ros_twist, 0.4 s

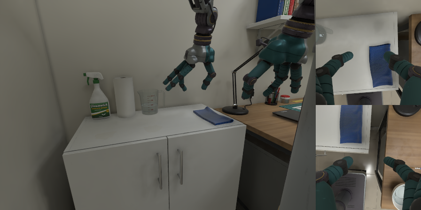R 546 -282 966, 42 3 -91, 7 -100 0, 89, tips 0 -60 232, 37 164 207, 0 58 235, -37 164 206. L 821 -125 966, 32 -3 -95, -9 -100 0, 89, tips 0 60 232, 37 -164 207, 0 -57 235, -37 -164 207. Camera 33 289 1106, 94 -23 -27, -25 -97 -4

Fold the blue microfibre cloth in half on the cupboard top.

finished: true
